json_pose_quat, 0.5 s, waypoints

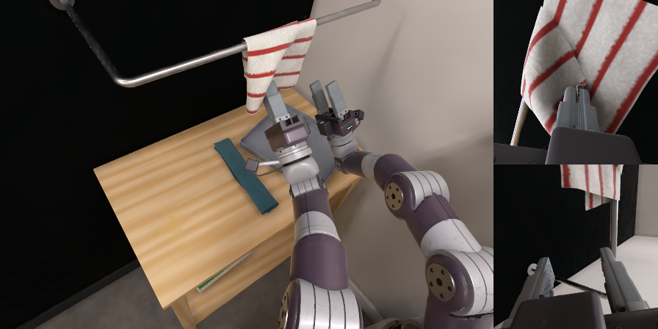R 594 -376 327, 60 17 78, -80 13 58, 53. L 592 -187 400, 85 -10 52, 51 -16 -85, 2. Base. Camera 247 152 785, 45 -40 -80, -58 -81 8
{"right": {"position": [0.594, -0.376, 0.327], "rotation": [0.693, 0.148, 0.295, 0.641], "gripper": 0.053}, "left": {"position": [0.592, -0.187, 0.400], "rotation": [0.546, -0.342, 0.349, -0.680], "gripper": 0.002}, "base": [0.000, 0.000, 0.000]}

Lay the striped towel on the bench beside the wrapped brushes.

{"right": {"position": [0.598, -0.327, 0.321], "rotation": [0.692, 0.159, 0.234, 0.664], "gripper": 0.043}, "left": {"position": [0.593, -0.185, 0.401], "rotation": [0.472, -0.302, 0.379, -0.736], "gripper": 0.000}, "base": [0.000, -0.001, 0.000]}
